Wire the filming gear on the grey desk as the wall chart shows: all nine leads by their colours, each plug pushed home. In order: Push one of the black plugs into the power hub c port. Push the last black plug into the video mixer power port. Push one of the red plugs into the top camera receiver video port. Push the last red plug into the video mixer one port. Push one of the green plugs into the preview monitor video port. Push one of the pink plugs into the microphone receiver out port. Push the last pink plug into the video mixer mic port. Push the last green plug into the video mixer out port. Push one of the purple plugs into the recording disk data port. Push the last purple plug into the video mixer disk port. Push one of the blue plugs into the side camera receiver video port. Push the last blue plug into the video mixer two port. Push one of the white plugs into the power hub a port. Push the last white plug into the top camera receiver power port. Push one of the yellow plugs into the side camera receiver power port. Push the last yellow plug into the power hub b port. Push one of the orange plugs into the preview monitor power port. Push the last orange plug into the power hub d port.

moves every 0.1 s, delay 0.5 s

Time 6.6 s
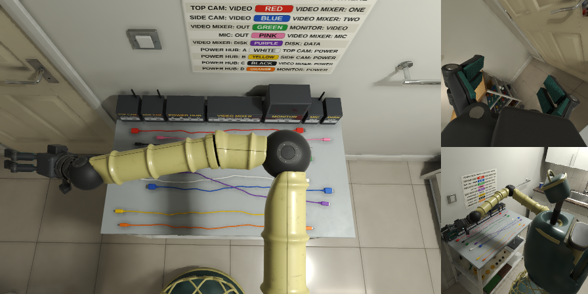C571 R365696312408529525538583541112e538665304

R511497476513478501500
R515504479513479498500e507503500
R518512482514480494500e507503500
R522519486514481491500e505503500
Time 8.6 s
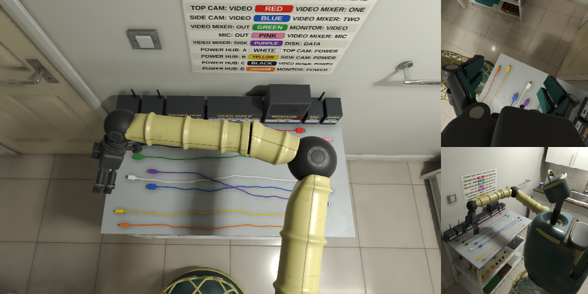C571 R414723310461587471485526596112e554672303

R523502520508504489500e502497499
R520500518507503490500e500500500
R517500515506503492500e500500500
R514500512505503493500e500500500
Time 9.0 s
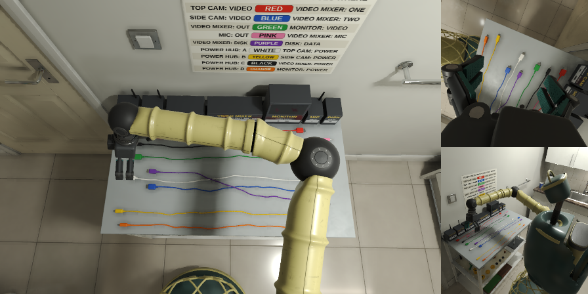C571 R426727321478596483492515599112e556672303

R512499509503502494500e499498500
R508499506502501496500e499498500
R504499504502501498500e500500500
R502500502
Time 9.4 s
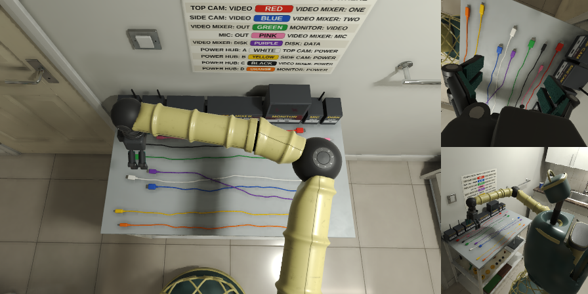C571 R437728330494600496500504600112e557672303

hold
hold
R494507504500500499460
R488517510500500499460
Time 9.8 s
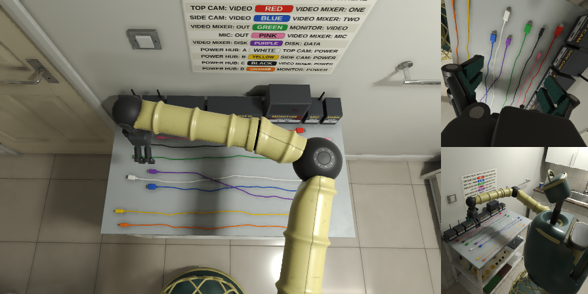C571 R440728334499600500502500600112e557672303

R483527517500500500460e481515506
R479533522500500500460e476522507
R476539525501500500460e470521507
R473543526501499500475e467522506
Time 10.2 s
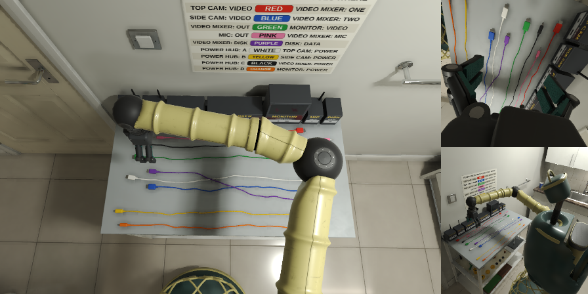C571 R440729334500600500502500600108e556672303

R477543522e470525505
R483542517e478525503
R491537510e487519503
R496531505e494517501
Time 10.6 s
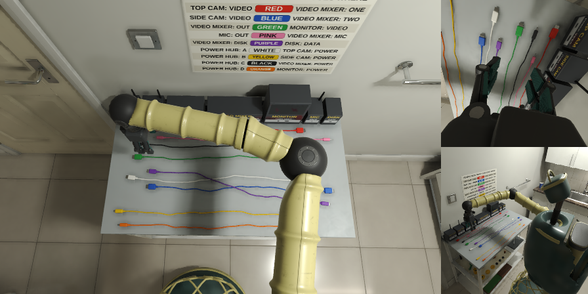C571 R432741342500600499503501600041e545680306

R498523501
R499516500
R500508500
hold
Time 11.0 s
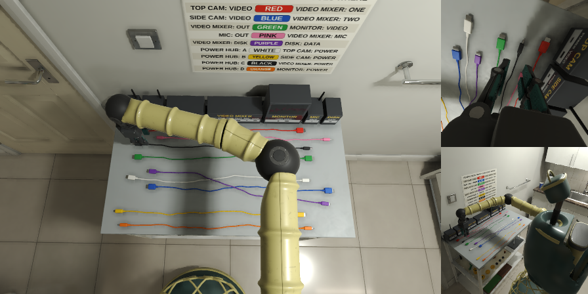C571 R424760351501600499502501600029e534690307

hold
hold
hold
R499500500500500500493
